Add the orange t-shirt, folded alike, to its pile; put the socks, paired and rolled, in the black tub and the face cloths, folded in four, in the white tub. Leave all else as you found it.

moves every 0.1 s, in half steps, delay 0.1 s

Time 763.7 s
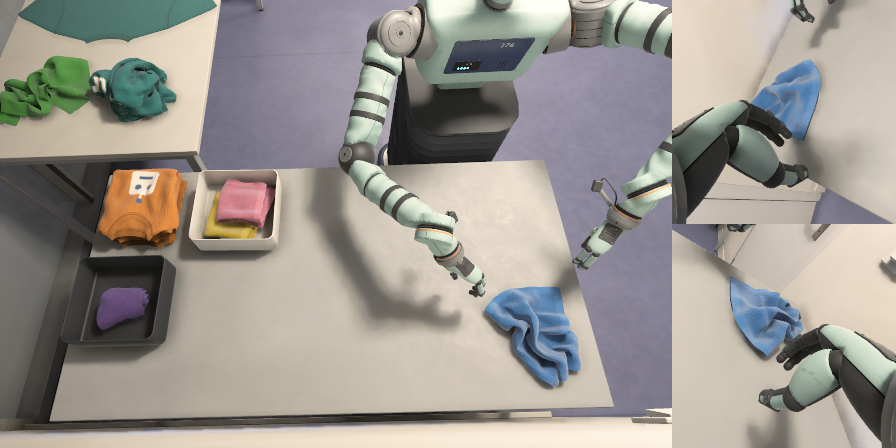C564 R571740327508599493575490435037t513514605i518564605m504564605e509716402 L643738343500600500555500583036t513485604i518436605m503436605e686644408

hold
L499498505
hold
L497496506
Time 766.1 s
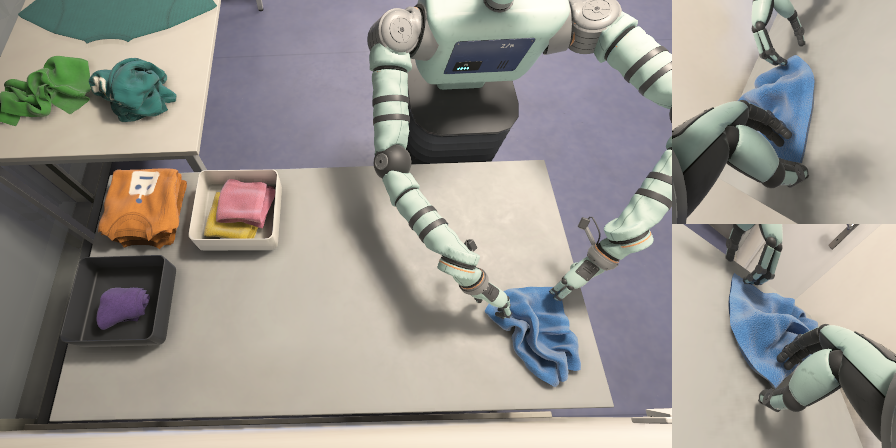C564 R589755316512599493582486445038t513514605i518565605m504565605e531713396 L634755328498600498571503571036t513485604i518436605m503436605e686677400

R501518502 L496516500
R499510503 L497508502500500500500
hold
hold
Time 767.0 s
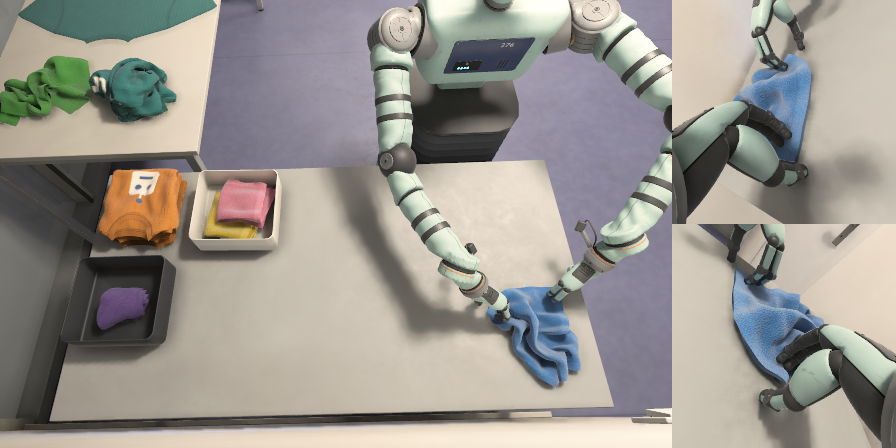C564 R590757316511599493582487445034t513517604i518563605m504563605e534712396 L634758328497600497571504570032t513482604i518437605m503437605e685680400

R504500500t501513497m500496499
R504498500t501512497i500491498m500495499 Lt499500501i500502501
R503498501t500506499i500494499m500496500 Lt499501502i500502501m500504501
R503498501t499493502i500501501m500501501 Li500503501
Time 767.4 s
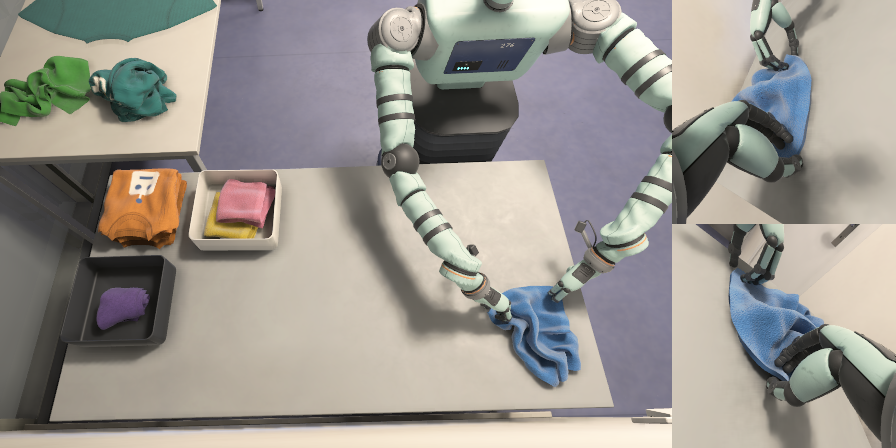C564 R591758315512599492582486445012t514531602i518554604m504557604e535712395 L634758328497600497571504570021t513476604i517443605m503441605e685680400

R501498502499500498500t499495503i500499502m500498502 Lt500497500i500505500m500504500
R501498502t499497502i500499501m500498501 Li500506500m500505500
R501498502i500496500m500494501 Lt500494500i500506500m500505500
R501500502t500504500i500495500 Li500505500m500504500
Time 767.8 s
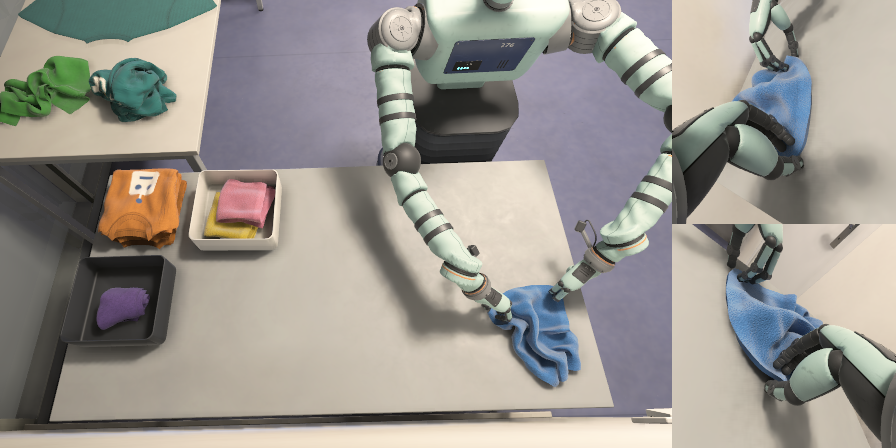C564 R592757314513599492582484445015t513526604i518553605m504555605e536711395 L634757328497600497571504570013t513473604i517448606m503447605e685680400

Rt500504500m500495500 Li500506500m500505500
R499500503t500504500i500495500m500495500 Lt500495499i500507499m500505500
R498500504500500500500t500504500i500494500m500495500 Lt500494499i500507499
Rt500504500i500494500m500495500 Li500507499m500505500
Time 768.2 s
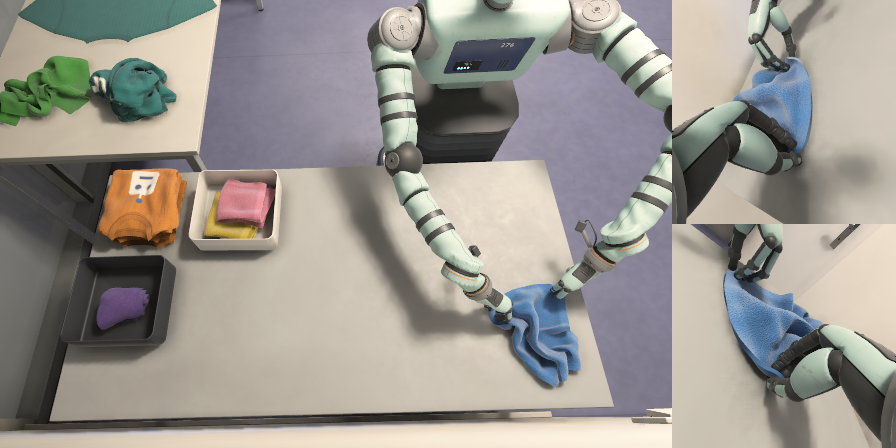C564 R592757314513599491582484445008t513529604i518549606m503551605e537711395 L634757328497600497571504570004t513469605i517453606m503451605e685680400

Rt500504500i500493500m500494500 Lt500495500m500505500
Rt500505500i500492499m500494500 Lt500498500i500501500m500505500
Rt500506500i500492498m500497499 Lt500498499i500500499m500506500
R496502505500502500500t500504499i500495499m500497499 L500500504500498500500t500495498i500502499m501502499
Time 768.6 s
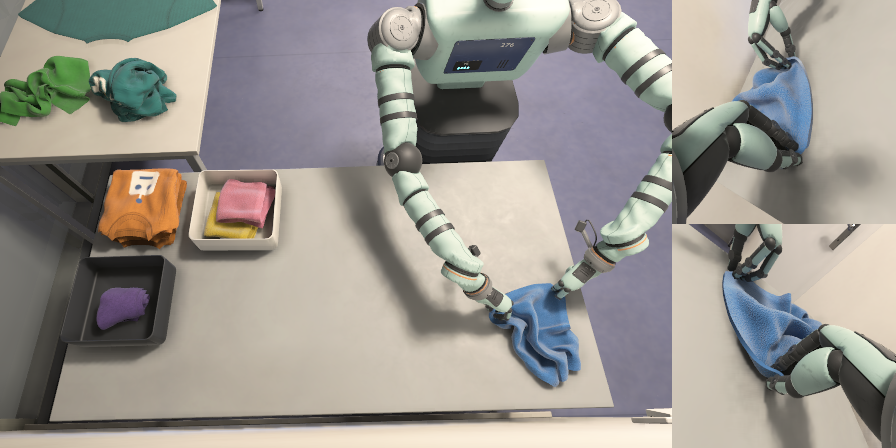C564 R592757314514599491582484445004t513530606i518544606m503548607e536711395 L634757328497600497571504570002t513470606i518455606m503455606e685680400

R496498505500504500500t500513496i499491497m500493497 L499498505499498503500t500488496i500507498m501503498
R494492510500506500500t501519493i498487495m501491497 L500492507498498504500t501482494i499511496m501504497
R495486515500506500500t501522491i498486494m501491496 L499484510497496502500t501479492i499513495m500506497
R494480517499506498500 L496478514497496502500t501479492
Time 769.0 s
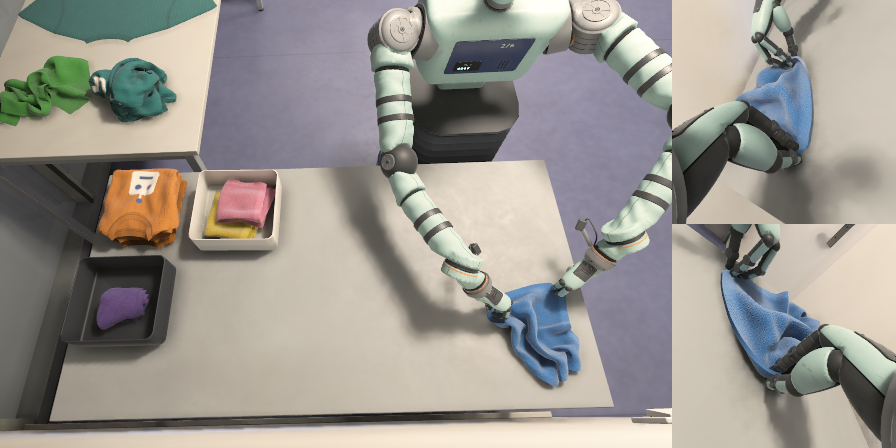C564 R592756315513599491580484443001t513530606i518543606m503545606e534713396 L634757328496600496570506571000t513468605i518456606m504455605e686679400

R493476520499506498500 L496472514498496504500
R494472522499506498500t502521492 L496470514498496504500
R496472521500506500500i500485494 L497474515497498502500e498470501
R497482515 L499482510e497484499
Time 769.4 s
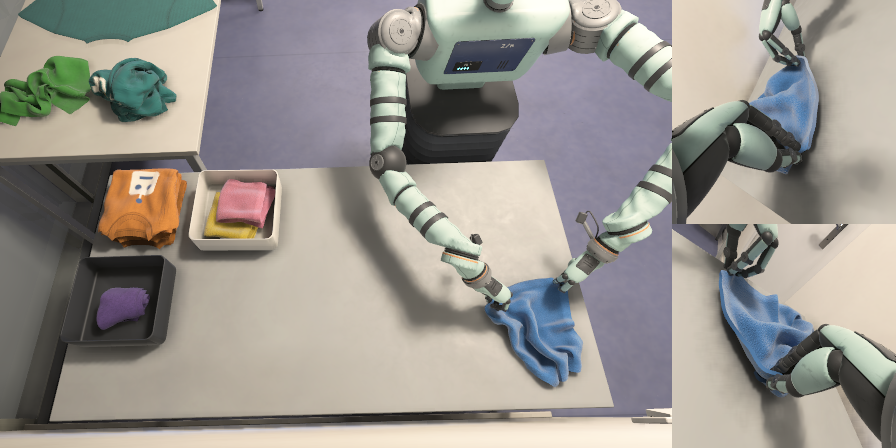C564 R591751319513599489577483439000t512531605i516544606m504543605e527717398 L634751331493599493567510573000t513468605i520458605m503456605e688670401

hold
hold
hold
R499496503
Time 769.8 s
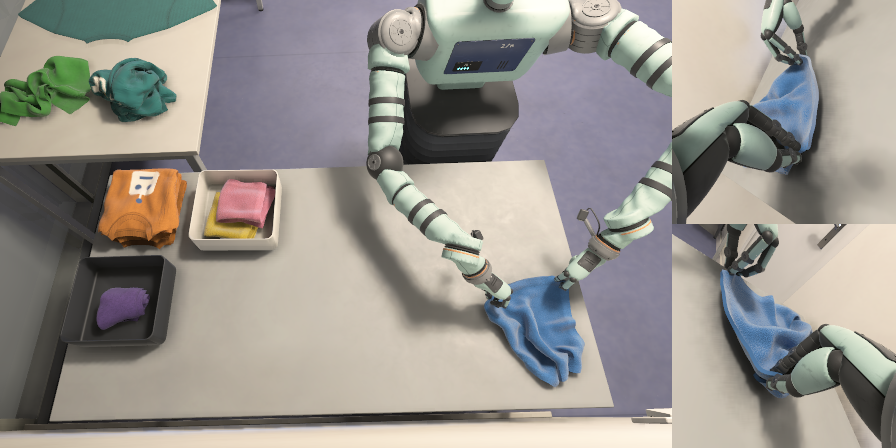C564 R591750320513599489577483438000t512530605i516543606m504543605e526717398 L634750331493599492567510573000t513468605i520458605m503456605e688669402

R497488506499502498500 L494492506498498501500
R491474512499504498500 L490484510
R484466516499506498500 L486480515497496502500
R482464517499508498500 L484480516
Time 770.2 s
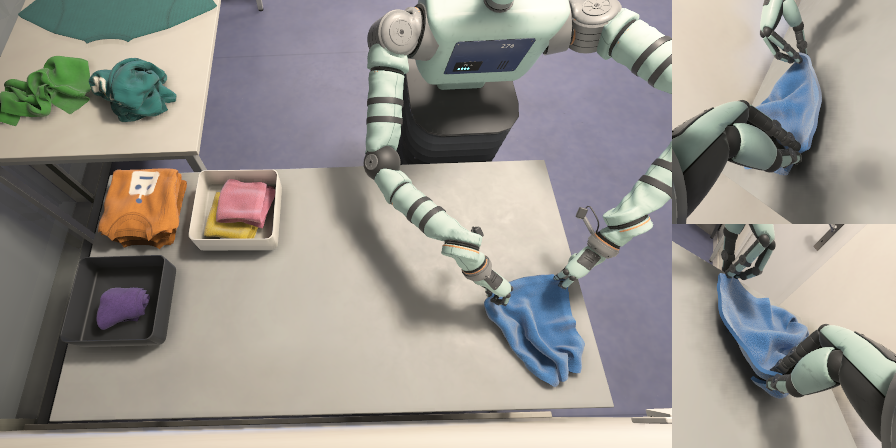C564 R589746321514598488575482437000t512531605i516543606m504543605e523718399 L632748332492599491566512574000t513468605i520458605m503456605e686664401

R483468519499508498500 L482482517498496501500
R484468521499506498500 L482484517498496504500
R481470520499506498500 L480484518
R480472521499508498500 L481484520498496501500
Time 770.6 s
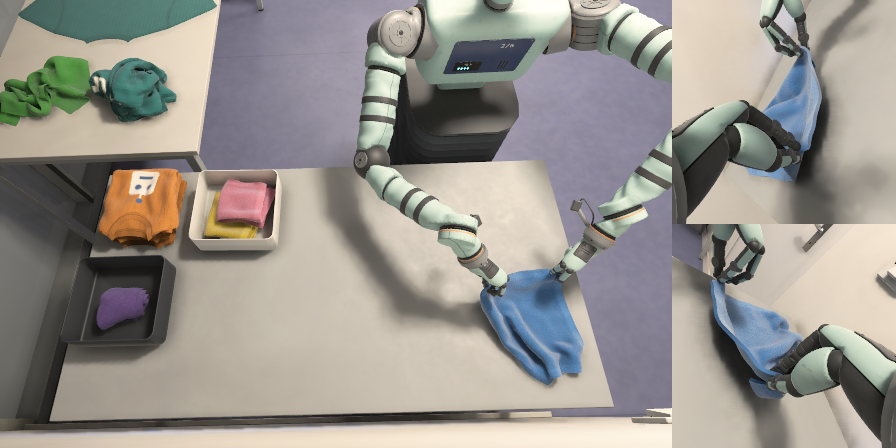C564 R585740325514598487571480433000t512531605i516543606m504543605e517719401 L629745335490599489564515575000t513468605i520458605m503456605e678653400

R481474523499508498500 L483484519497496502500
R481478523499506498500 L483486519497496502500e469480499
R481480523497508499500 L481490520498496501500e484488500
R482480524497510499500 L480492521498496501500e486492499
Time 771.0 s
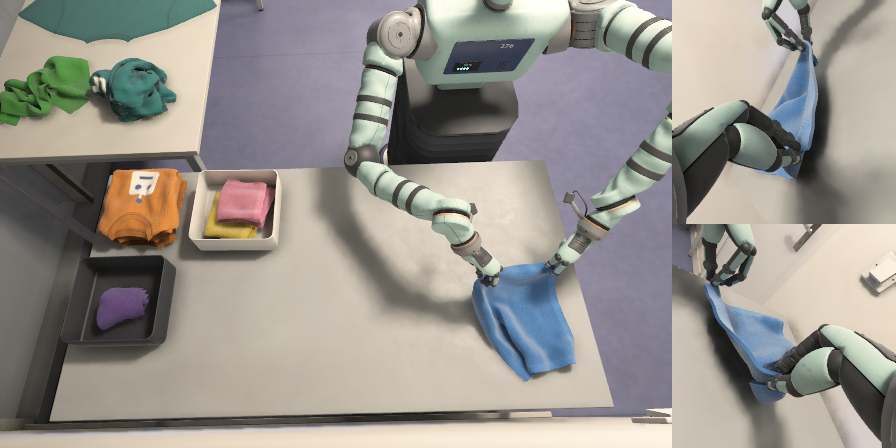C564 R581735330515598484567478429000t512531605i516543606m504543605e511720403 L625743339489599487561517577000t513468605i520458605m503456605e669645399

R478482526499512498500 L480492521498496501500e487496498
R476484527499514498500 L478494522498494501500e485496497
R475484526499514498500 L475494521498494501500e483494498
R475482528497512499500 L475492521497496502500e486494499
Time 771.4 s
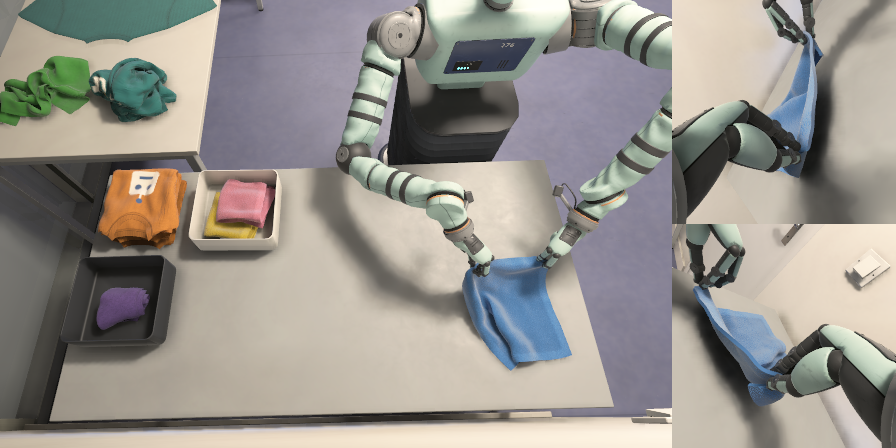C564 R576732335514597481559477423000t512531605i516543606m504543605e506722407 L620741342489598484558519580000t513467605i520458605m503456605e665642400

R474488531498512501500 L474494524497496502500e485498497
R473486529499512498500 L474492524498494501500e480496498
R474488531499512498500 L474494527498494501500e477498497
R472488532497514499500 L471494526498496501500
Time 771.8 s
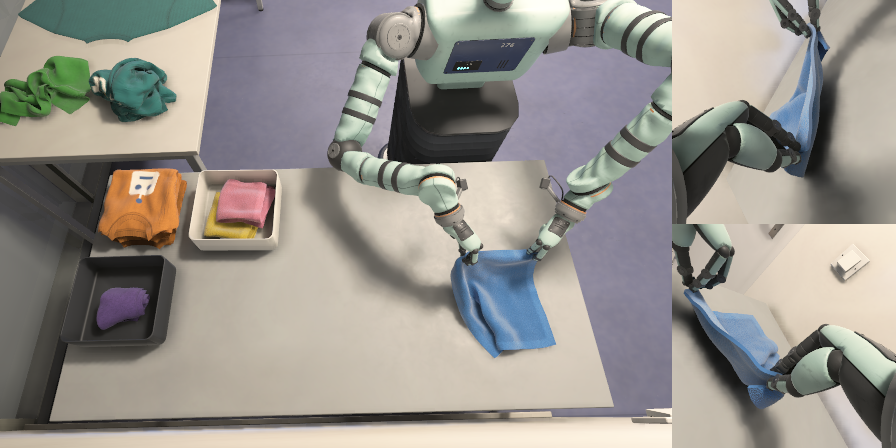C564 R570730341513597479551475418000t512531605i516543606m504543605e500724411 L614741347489598482554521581000t513467605i520458605m503456605e661640400

R471488533497514499500 L471494526498496501500
R469490534499512498500 L471496526497496502500
R469492534499512498500 L470496529497494502500
R469496534497512499500 L470496529498494501500e469496499
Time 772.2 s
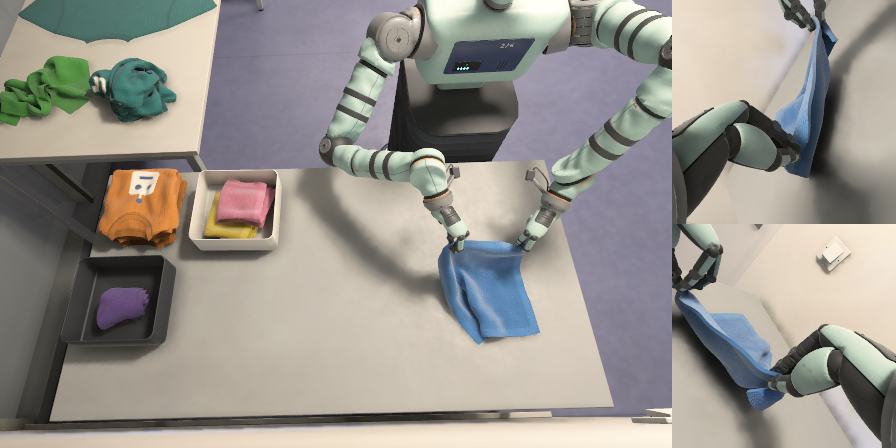C564 R563728348512596476542473414000t512531605i516543606m504543605e495726417 L608740353488597480551523583000t512465605i519461604m503455605e653638400

R475496528498510501500 L476498523e486506496
Le498506497
L499498503
hold
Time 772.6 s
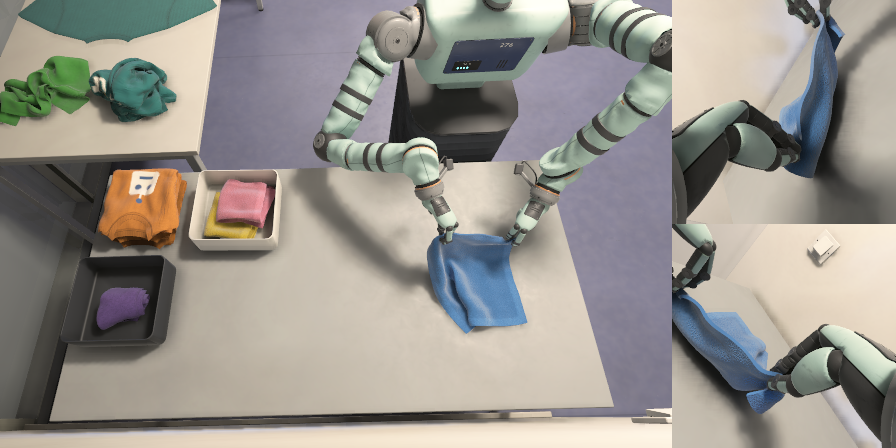C564 R560728352511596474538472412000t512531605i516543606m504543605e492727420 L605740355489597479550524583000t512465604i519461604m503455605e651638400

hold
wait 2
L503496501499498503500
hold
L501498502500500500500
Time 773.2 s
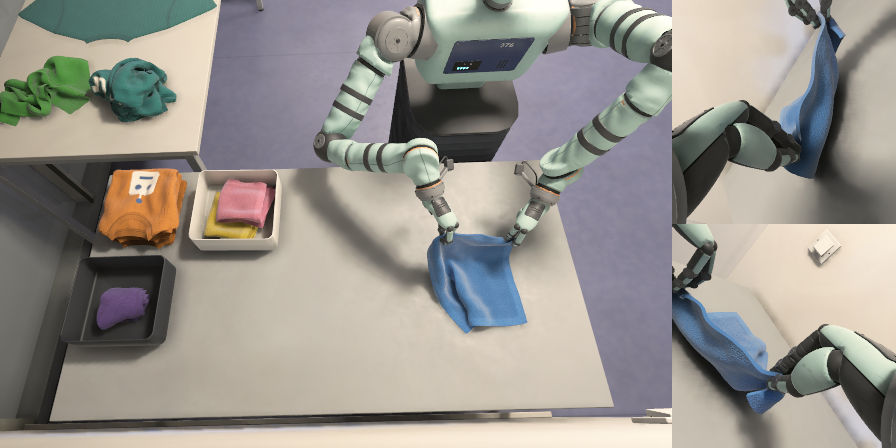C564 R560728351511596475539472412000t512531605i516543606m504543605e492727420 L605740355488597479549524584000t512465604i519461604m503455605e651638400

hold
hold
hold
hold
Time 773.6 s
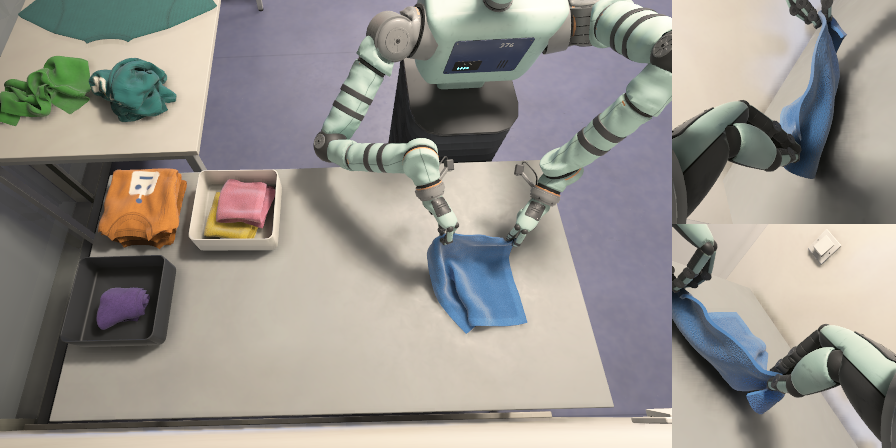C564 R560728351511596475539472412000t512531605i516543606m504543605e492727420 L605740355488597479549524584000t512465604i519461604m503455605e651638400

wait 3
R499502503 L500498500506506494500e489496501
R498508501499502498500 L501500497511512491500
R498510501497502499500 L501500497513512490500
R500508500497502499500 L501500497513512490500
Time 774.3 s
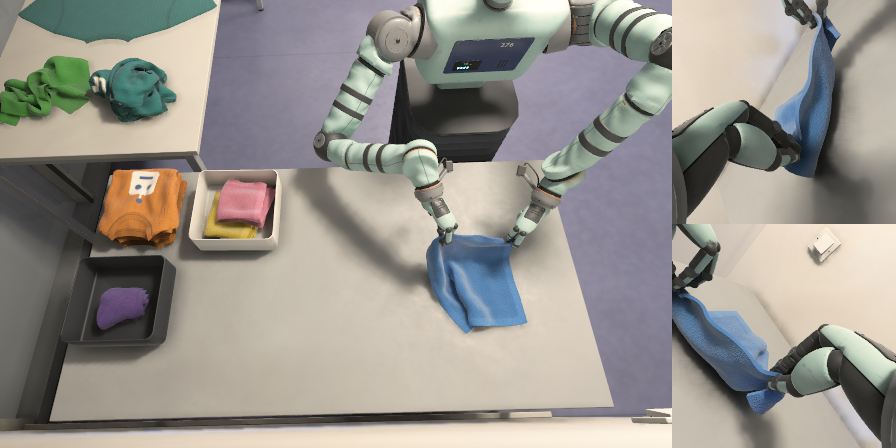C564 R560730351511596474538471412000t511531605i516543606m504543605e492728421 L605741355492599487556516582000t512465604i519461604m503455605e650637400

R500508500 L500498496515514489500
R498510501497500499500 L500498496515514489500
R498510501497500499500 L498498497515512489500
R500508500497502499500 L497498499514510488500
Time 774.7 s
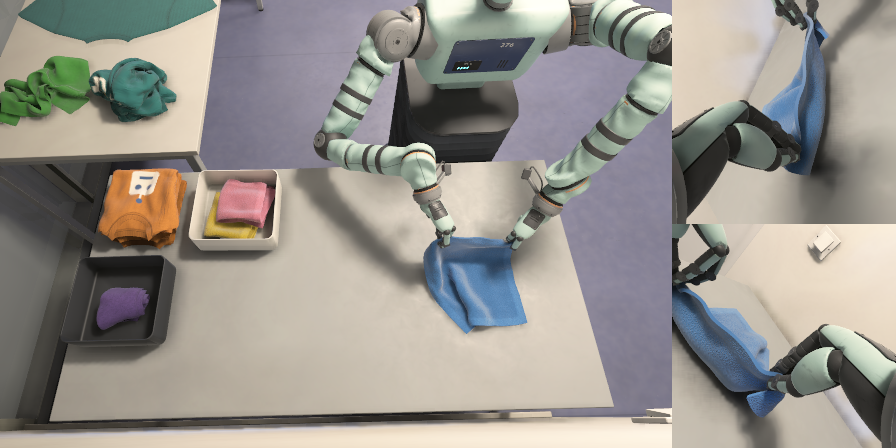C564 R559733351512595472537470412000t511531605i516543606m504543605e492730424 L605741354499600498564502577000t513465604i519461604m503455605e648636401

R500508500497502499500 L499498498513510486500
R498510501 L500500500513510486500
R498510501497500499500 L498500501513510486500
R500508500497502499500 L500500500513510486500
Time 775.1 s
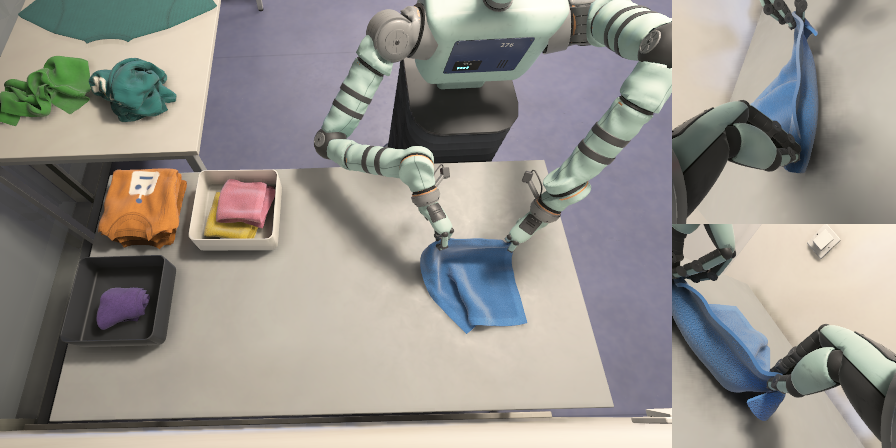C564 R559735350512595470536468412000t511531605i516543606m504543605e492731426 L604742354511599508569487571000t513465604i519461604m503455605e644637401

R501508502497502499500 L499500498514512488500e503520489
R501510502 L499500498515512489500
R500510500497500499500 L501500497512510489500e510528485
R498508501497502499500 L502500499512510489500
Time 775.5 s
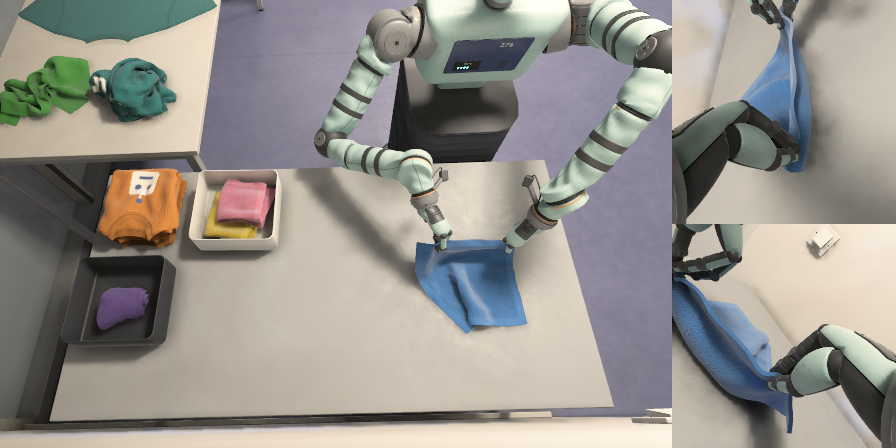C564 R559738350513594469535466413000t511531605i516543606m504543605e492733428 L604743353521596517573473563000t513465604i519461604m503455605e645640399

hold
R501498502 L501496502502502499500
hold
hold
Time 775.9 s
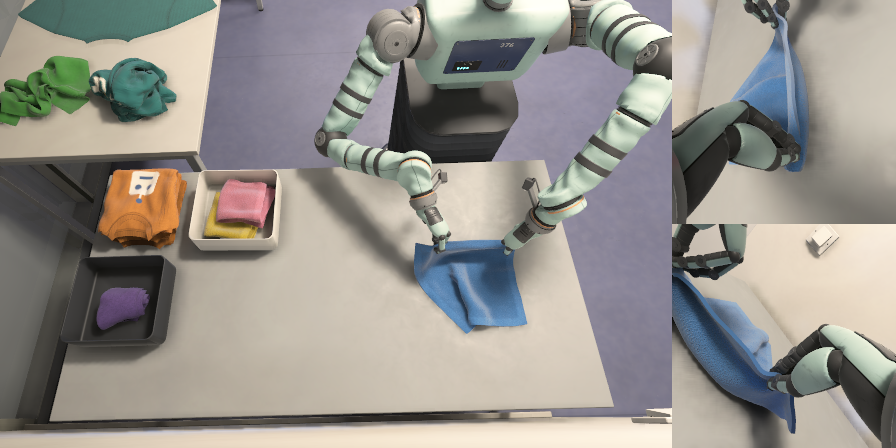C564 R558739350512594468534466412000t511531605i516543606m504543605e492734428 L605743353524595519574469560000t513465604i519461604m503455605e645642398

hold
hold
L501498502
R504496502 L501500502
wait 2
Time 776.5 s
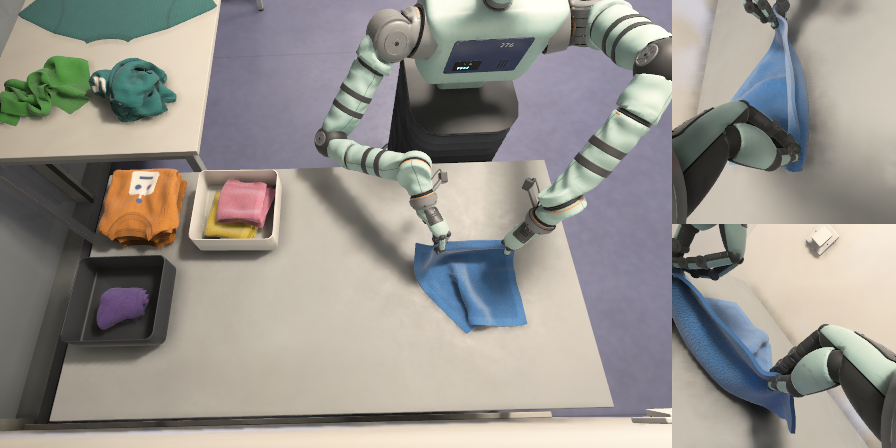C564 R559739350513594468534466412000t511531605i516543606m504543605e493734428 L605743353524595519574469560000t513465604i519461604m503455605e645642398

hold
Le518512495
Le537526488
Le551534485
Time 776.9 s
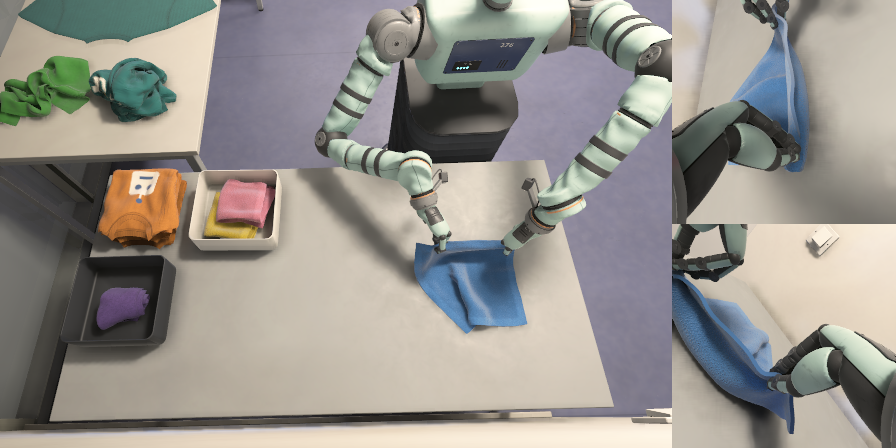C564 R559739350513594468534466412000t511531605i516543606m504543605e492734428 L604743353524595519574469560000t513465604i519461604m503455605e649644397

Le559546487
L502494503500500500500e560550489
Le560564489
Le559576490
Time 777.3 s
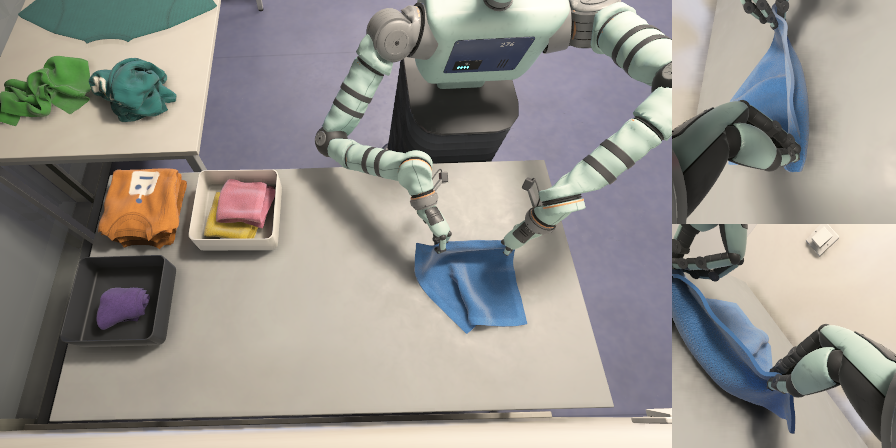C564 R559739350512594468534466412000t511531605i516543606m504543605e493734428 L605743353525595519574469560000t513465604i519461604m503455605e662654394

L500498500e552582494
Le545588497
Le535594501
Le526598506
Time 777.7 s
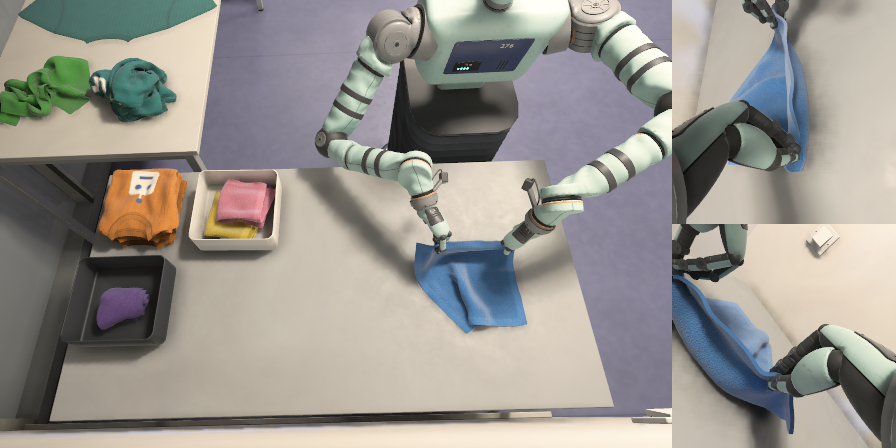C564 R559739350513594468534466412000t511531605i516543606m504543605e492734428 L605743353525595519574469560000t513465604i519461604m503455605e672672394

L501496502e514600508
Le504602511
Le492604514
Le479604519
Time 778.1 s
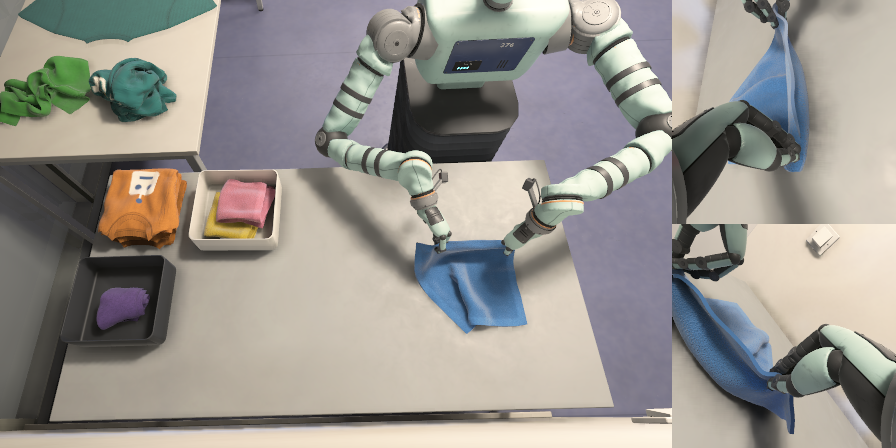C564 R559739350512594468534466412000t511531605i516543606m504543605e492734428 L605743353524595519574469560000t513465604i519461604m503455605e674694397

Le475580517
L499496503
L499496503
hold
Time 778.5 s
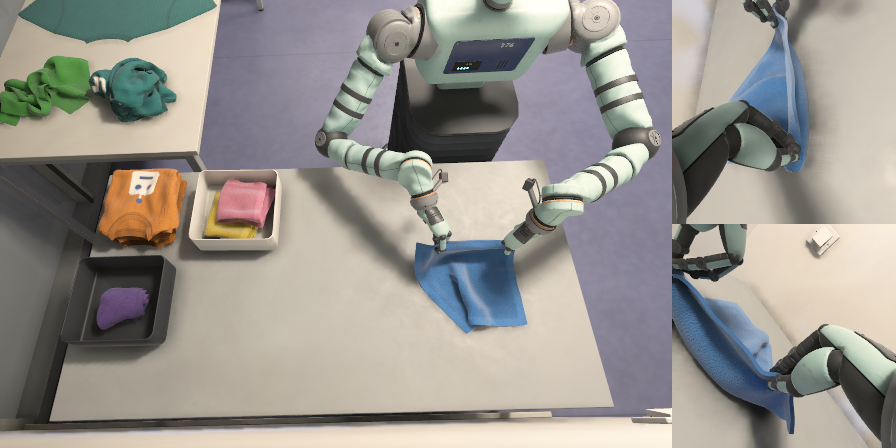C564 R559739350512594468534466412000t511531605i516543606m504543605e493734428 L605743353524595519574469560000t513465604i519461604m503455605e672704399

hold
Re488486491
R501496502e462454478
Re450430469
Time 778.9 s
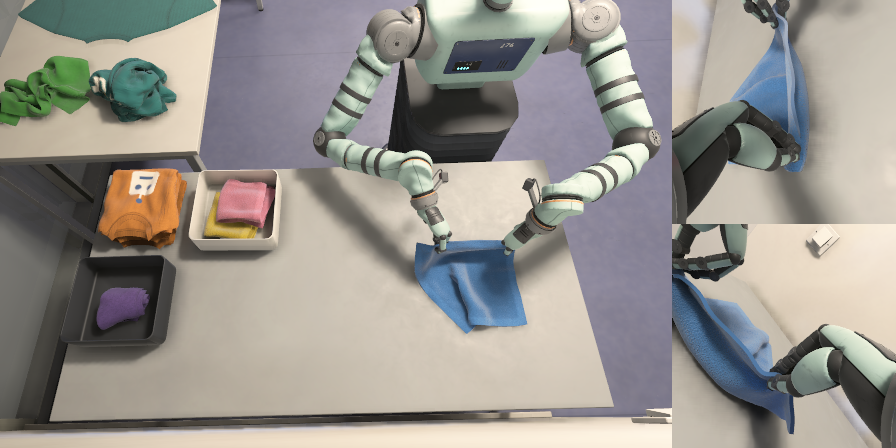C564 R559739350512594468534466412000t511531605i516543606m504543605e489729426 L605743353524595519574469560000t513465604i519461604m503455605e672704399

Re453422467
Re461420467
Re470424471
hold
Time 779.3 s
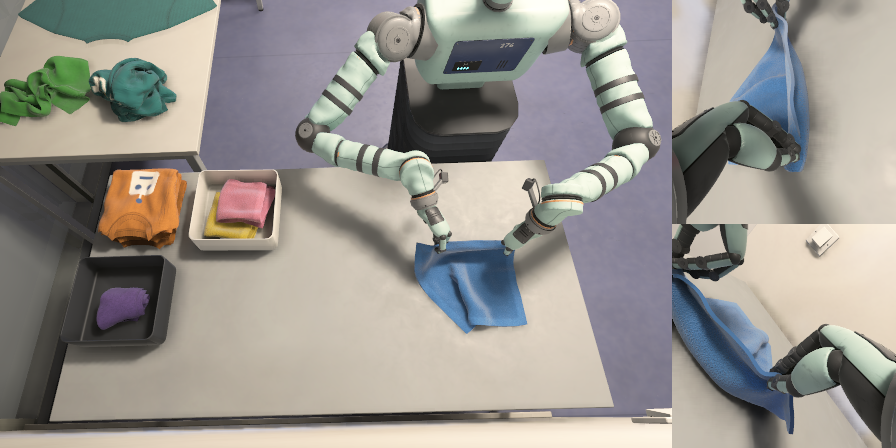C564 R559739350512594468534466412000t511531605i516543606m504543605e480713420 L605743353524595519574469559000t513465604i519461604m503455605e672704399

Re496484493
hold
hold
hold
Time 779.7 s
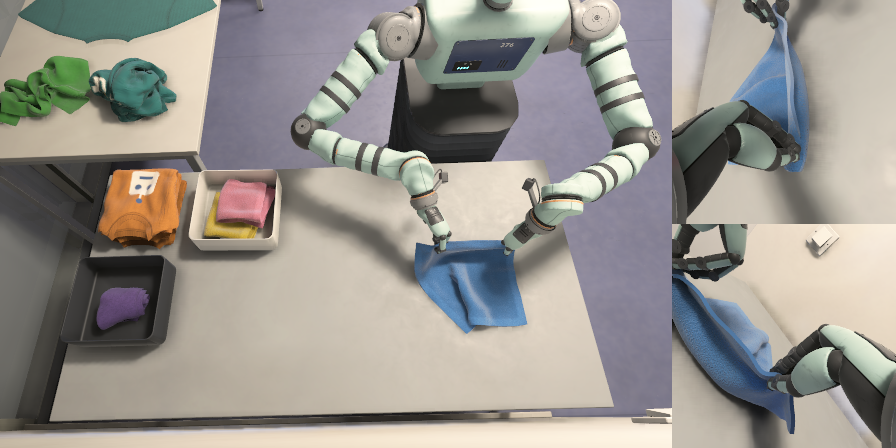C564 R559739350512594468534466412000t511531605i516543606m504543605e479711419 L605743353524595519574469559000t513465604i519461604m503455605e672704399

R502500512497502499500 L502498512494496506500
R502506524497506499500 L502498524488492511500
R503508529497508499500 L503500530487490514500
R503506529497508499500 L504500528489490513500
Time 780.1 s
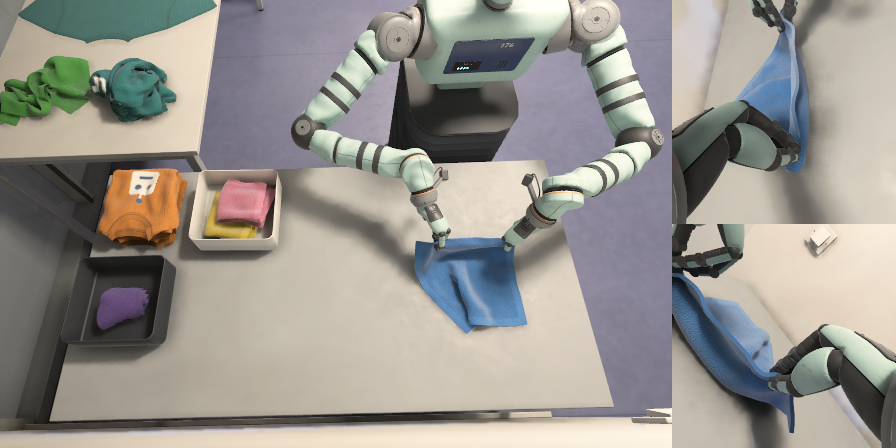C564 R559740354512593466531464412000t511531605i516543606m504543605e479714421 L605743357517598514573478565000t513465604i519461604m503455605e677707402

R504508528497506499500 L503502526489490513500
R503510526495506499500 L502502524487490514500
R502510524495508499500 L502504524486490512500
R502510524497508499500 L502504524488490511500
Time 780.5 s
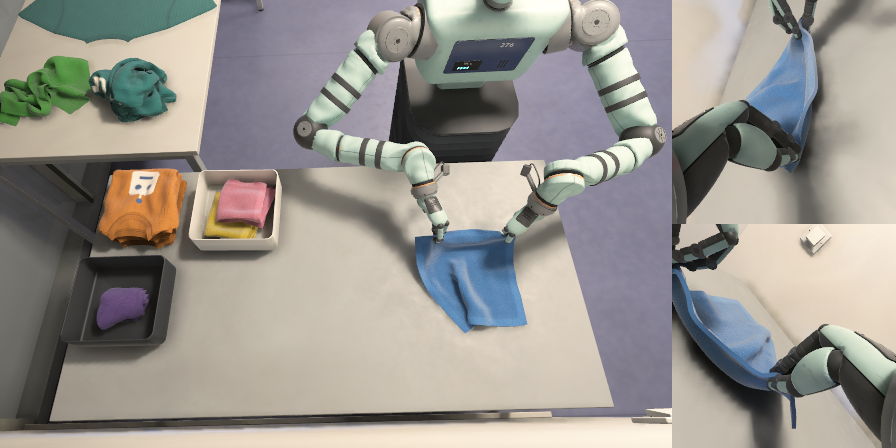C564 R559743359511592463526461412000t511531605i516543606m504543605e480719425 L605745361506600505569492572000t513465604i519461604m502455605e683713408

R502510524497508499500 L504504523489490513500
R503512521496506500500 L504504523487492514500
R503514521496506500500 L501506522487492510500
R503516521497506499500e505518513 L501506522489490509500
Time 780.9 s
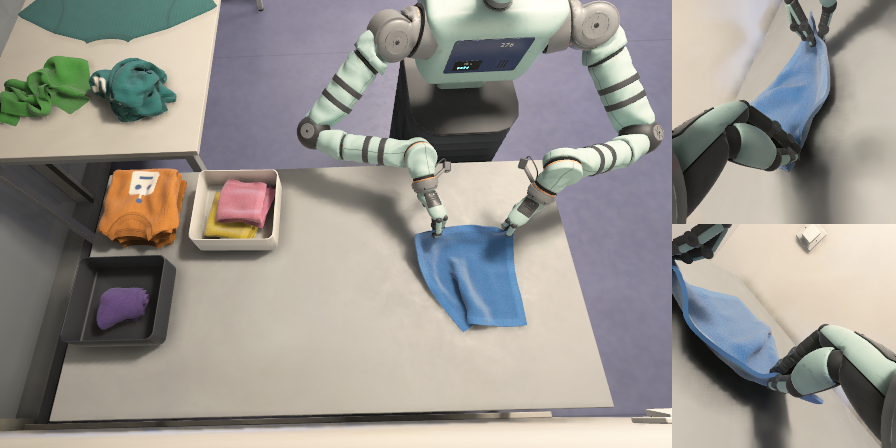C564 R560746363510591460522459411000t511531605i516543606m504543605e481723428 L605746365498600497565504576000t512465604i519461604m502455605e687717414

R503518521497506499500e505518513 L503508521489490509500
R503520521497506499500 L502508520488492507500
R503520521496506500500 L502508520486492508500
R503520521496506500500 L502510520487492510500
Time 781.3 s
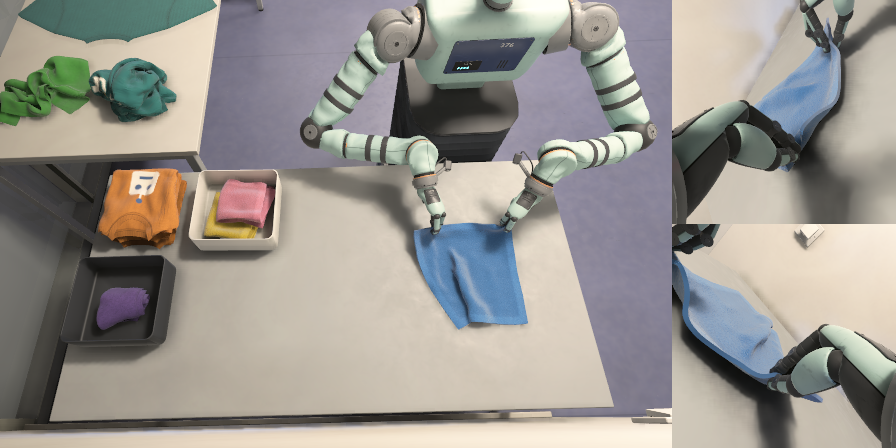C564 R560751368508590457517456411000t511531605i516543606m504543605e483730433 L606748370491599486558516580000t512465604i519461604m502454606e690725422

R502520520497504499500 L502510520489490509500
R501518518497504499500 L502512520489490509500
R502512515495506499500 L501512518489492509500
R502506515495506499500 L503512514488492507500
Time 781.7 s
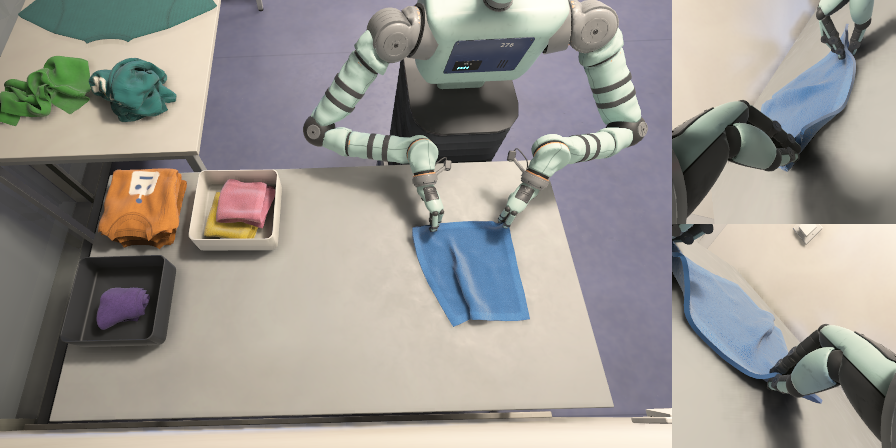C564 R561755371507589454513454412000t511531605i516543606m504543605e485734438 L606751373486596477551527582000t512465604i519461604m502454606e691732431

R501502513t503516494i500491496m500498498 L503506510
R501498509t502508498i501497499m500501500
R500496507t502497499i501509501m499508501 L499498503
R500496507t501502499i501504500m499502501
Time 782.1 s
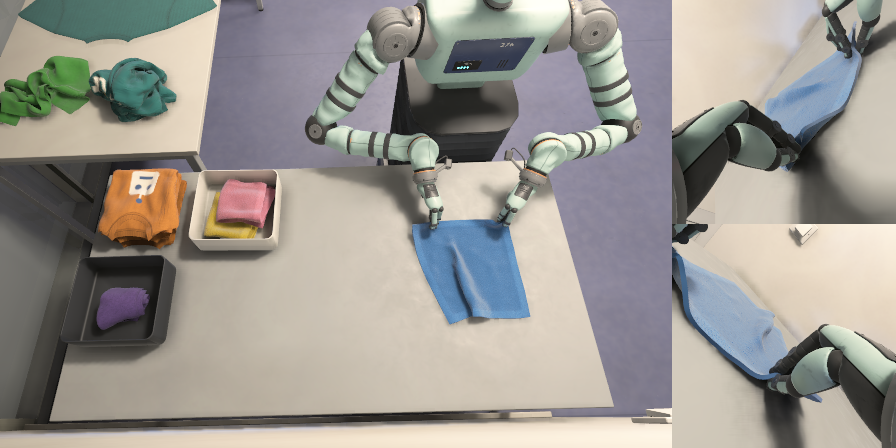C564 R561756373506588453512453413002t511530605i517543606m504545605e485735440 L606752374485595474548530582000t512465604i519461604m502454606e691734434

R500496507t502497499i501512500m499507501
R501498509t501501499i501507498m500501500
R501498509t501495499i501512498m500506499
R501496509t500499500i500502499m500501500
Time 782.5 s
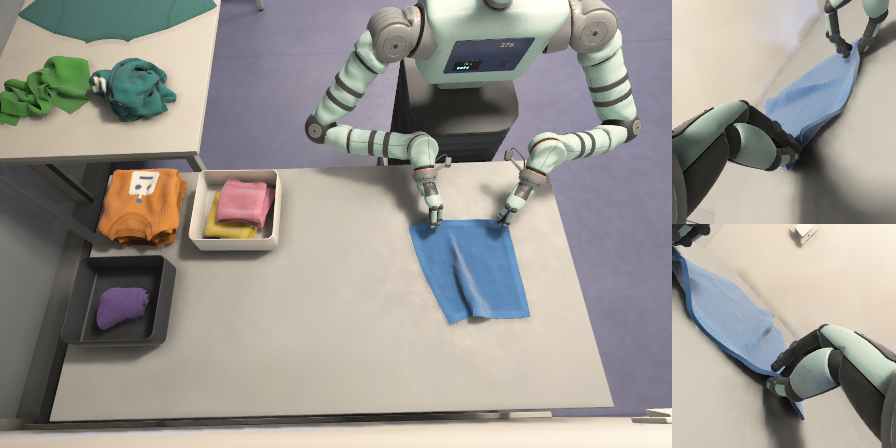C564 R561756375506588453512453413009t513529604i518552605m503550605e485735441 L606752374485595474549530582000t512465604i519461604m502454606e691734434

R499494514505498501500t500493501i500504501m500506500e494492497
R498492520508494502500e490488494
R497490523508494502500t500490500i500507500m500509500e487488498
R495490524508494502500t500498500i499501500m500502500e487490501
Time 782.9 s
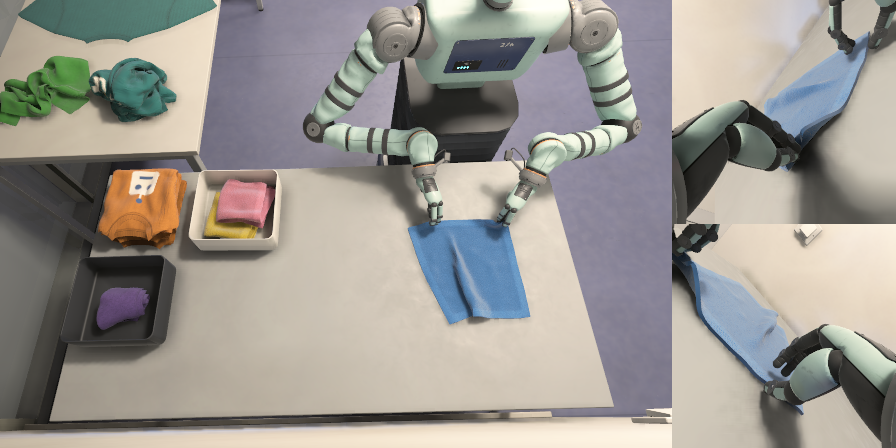C564 R560755378507590457514456411019t513524605i518555606m503555605e484734441 L606753374485595474549530582000t512465604i519461604m502454606e691734434

R493488520510494501500t500495500i499505500m500505500
R492486514510494501500t500494500i500506500m500506500
R492484507511488503500i500506500
R491484501514482504500
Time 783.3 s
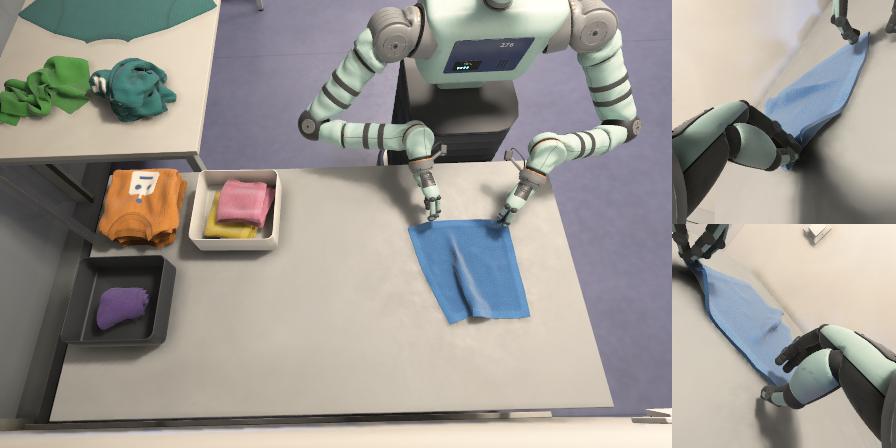C564 R559752381508593465521464409034t513516605i518563606m503563605e479730440 L606752374485595474549530582000t512465604i519461604m502454606e691734434

R487482498515480505500
R486478499515480505500
R484476500515480505500
R481474499515480505500
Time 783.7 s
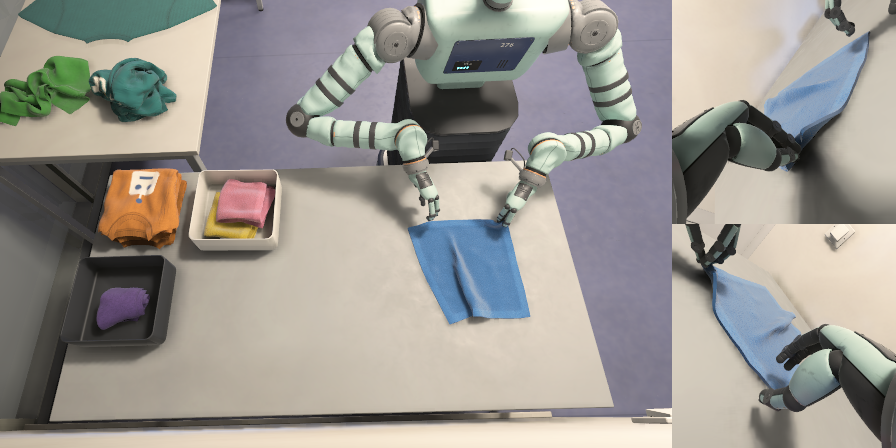C564 R556749381508597477536476410037t513515605i518564606m503564605e472717435 L606752374485595474549530582000t512465604i519461604m502454606e691734434

R478474499516480507500
R480474498515480505500
R488482500508488502500
R497490502503496501500
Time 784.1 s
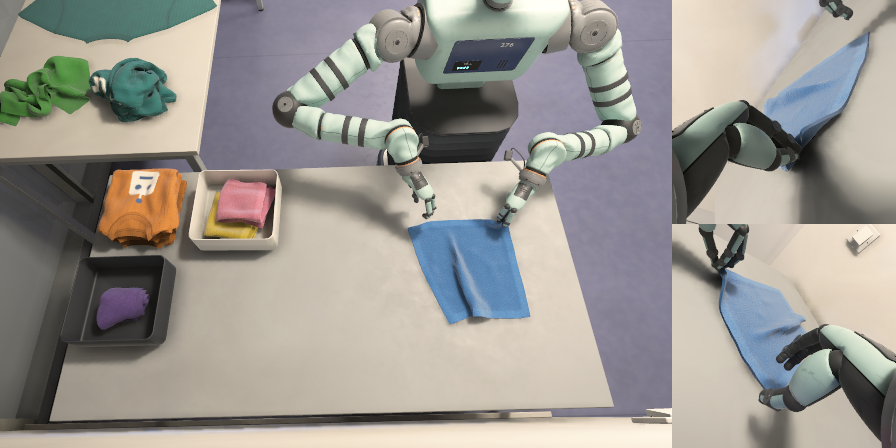C564 R552744381507599487549486414037t513514605i518564606m503564605e467704432 L606752374485595474549530582000t512465604i519461604m502454606e691734434

hold
R501498502
R500500500
R491502492503490501500
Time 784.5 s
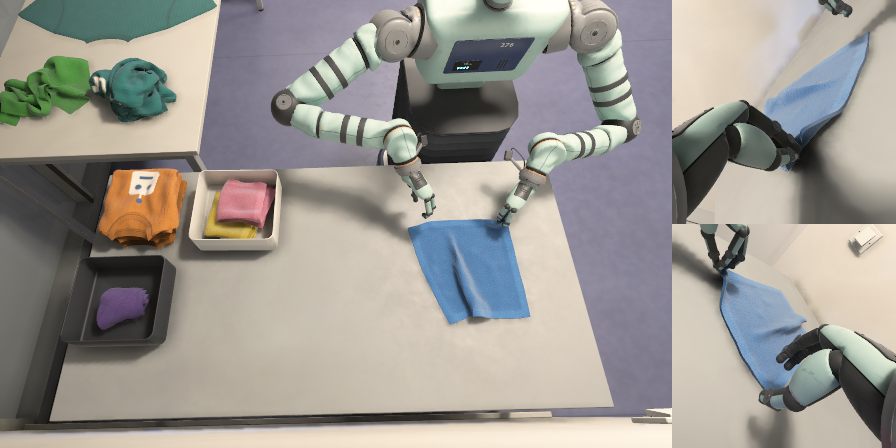C564 R551744381507599488549486414037t513514605i518564606m503564605e467704432 L606752374485595474549530582000t512465604i519461604m502454606e691734434

R482506480505480504500
R476508474505478504500
R477508476504478502500
R481508479504478502500
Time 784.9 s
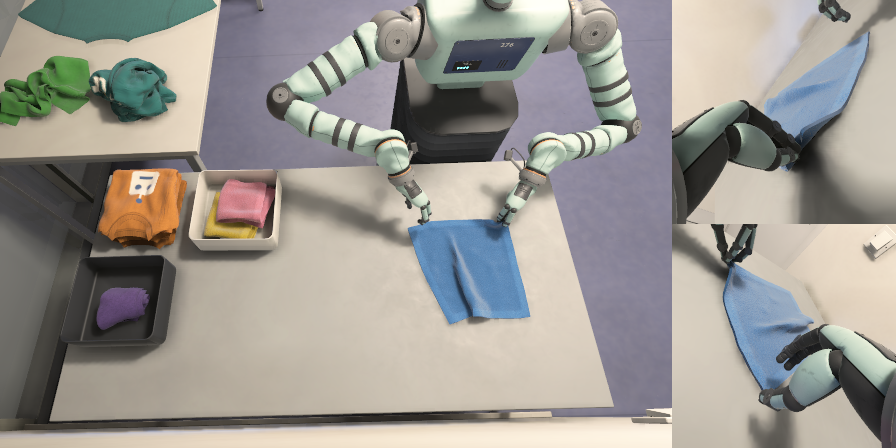C564 R547746376506600492562490422037t513514605i518564606m503564605e465697433 L606752374485595474549530582000t512465604i519461604m502454606e691734434

R486510483505478504500
R492510486503478505500
R496510489502478503500
R498510492501484502500
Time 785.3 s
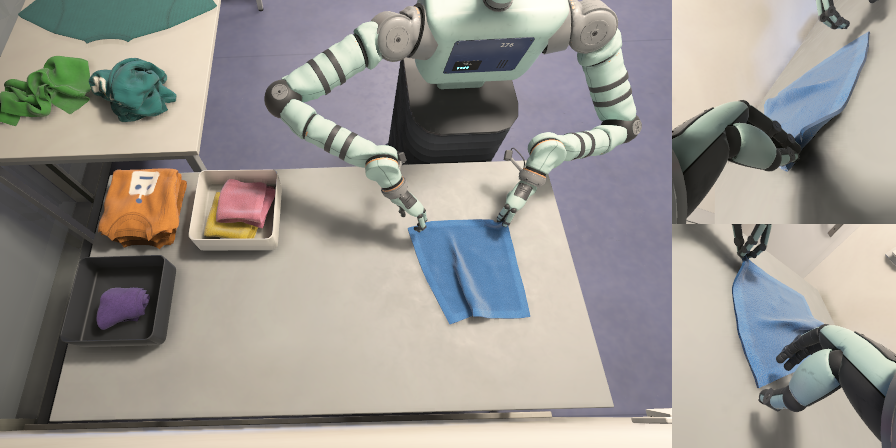C564 R544749373504600496573494432037t513514605i518564606m503564605e465695431 L606752374485595474549530582000t512465604i519461604m502454606e691734434

R500512496501492502500
R501514497501496502500
R502516499501496502500
R502516499501496502500
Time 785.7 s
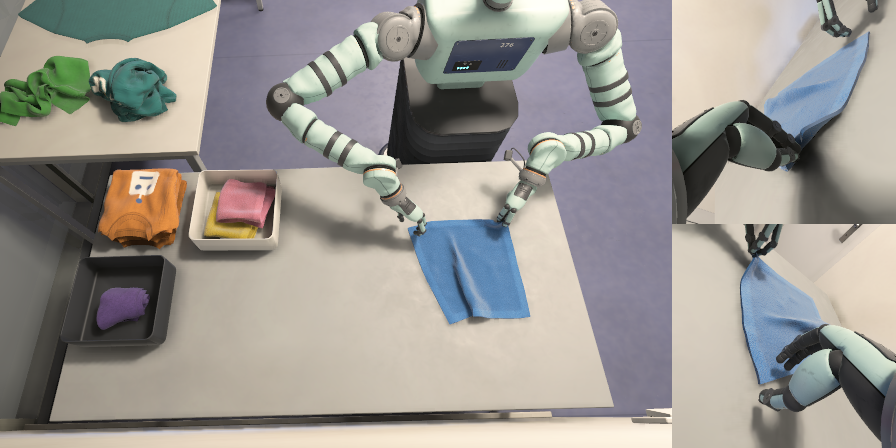C564 R544753371504600497578495438037t513514605i518564606m503564605e466696429 L606752374485595474549530582000t512465604i519461604m502454606e691734434

R502516499501496502500
R503518501500496500500
R503518501500496500500
hold
